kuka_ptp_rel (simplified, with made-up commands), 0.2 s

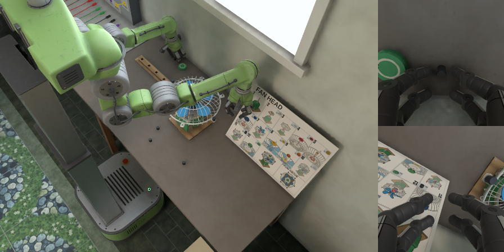R joints 25 -3 79 30 131 134 -16, 508 -395 219, 0 1 -100, -52 85 0, 20, tips 19 -18 146, 18 18 147, -18 19 147, -18 -18 147. L joints -3 27 17 37 23 -83 -63, 643 173 19, 19 0 -98, 0 100 0, 26, tips 18 21 146, 18 -21 147, -18 -21 147, -18 21 147. Torso joints 832. Base. Camera -165 -854 1350, 35 40 -84, 75 -66 0

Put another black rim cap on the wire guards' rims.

R: GRIP(20.5)
L: PTP_REL {A1 -0.13, A2 0.10, A3 -0.04, A4 -0.08, A5 -0.04, A6 0.04, A7 0.13}
L: GRIP(26.7)
